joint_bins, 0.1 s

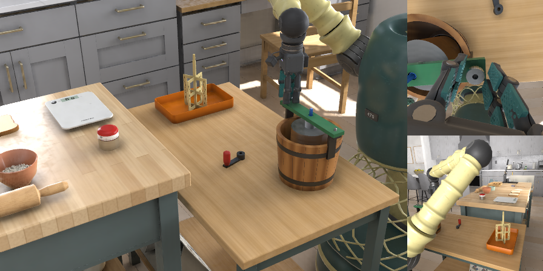R joints 146 31 61 119 133 75 91, 539 -32 241, 0 -1 -100, -37 -93 0, 37. Torso joints 404. Camera 1530 1201 1010, -42 -76 -50, -87 50 -2

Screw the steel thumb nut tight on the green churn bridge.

121 130 136 128 124 133 91 84 128
